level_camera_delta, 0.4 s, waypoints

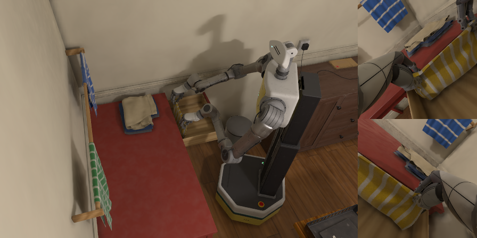R -21 1512 1556, -26 96 -9, -91 -28 -31, 0, tips 18 48 132, 24 62 136, 6 57 135, -11 53 132. L 48 1513 1326, -27 96 -1, 96 27 1, 0, tips 18 -48 132, 26 -61 136, 5 -58 134, -11 -53 132. Base. Camera 2328, 0 74 68, 100 0 0

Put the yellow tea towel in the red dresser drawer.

R569572521502500496500t504531483i497474488m500489495r500501500 L570572520500500495500t503470483i494524489m501509495r500500500 B500500500
